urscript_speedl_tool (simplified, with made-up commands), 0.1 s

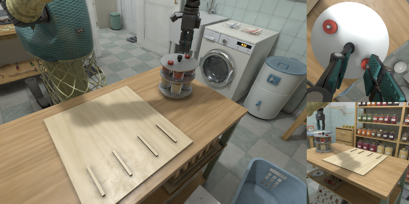R 167 315 791, 0 100 0, 36 0 93, 36. Base. Camera 565, 2 65 76, 100 -3 0

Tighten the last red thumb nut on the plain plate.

speedl(in_tool([0.043, -0.068, -0.006, -0.01, -0.01, -0.76]), a=5)
rq_move(174)
set_base([0.000, 0.000, 0.00])
